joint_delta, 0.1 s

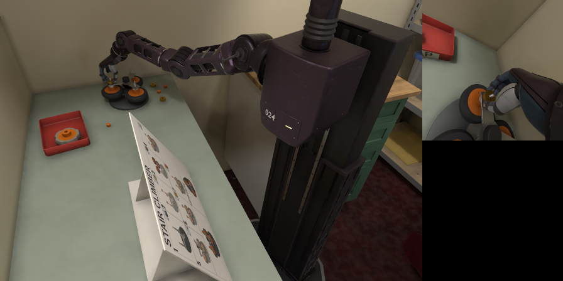R joints 10 60 55 42 32 -65 -18, 267 -756 104, 0 1 -100, 62 -78 -1, 18, tips 12 24 104, 19 55 105, 4 54 104, -8 34 52, -17 33 47. Torso joints 707. Base. Camera 629 371 746, -47 -60 -65, -80 61 2

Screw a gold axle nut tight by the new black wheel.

R524460445584290459870485t503525491i498488496m500491497r500500498l500500499 B500500500
